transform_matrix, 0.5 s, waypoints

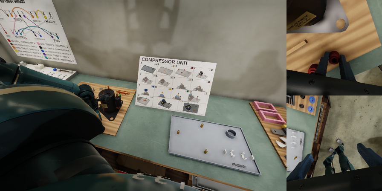R 368 -331 281, -1 0 -100, -57 -82 0, 110. L 224 481 27, 0 0 -100, -29 -96 0, 26. Base. Head 41 41. Camera 93 55 554, 57 49 -66, 65 -76 0
right matrix: 0.823 -0.568 -0.006 0.368 -0.568 -0.823 0.001 -0.331 -0.005 0.003 -1.000 0.281; gripper: 0.110
left matrix: 0.957 -0.291 0.002 0.224 -0.291 -0.957 -0.002 0.481 0.002 0.002 -1.000 0.027; gripper: 0.026
base: 0.000 0.000 0.000
head: 0.707 0.720

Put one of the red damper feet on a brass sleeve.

right matrix: 0.825 -0.565 -0.006 0.368 -0.565 -0.825 0.000 -0.331 -0.005 0.003 -1.000 0.281
left matrix: 0.958 -0.285 0.003 0.244 -0.285 -0.958 -0.002 0.438 0.003 0.001 -1.000 0.084; gripper: 0.025
base: -0.001 0.000 0.000
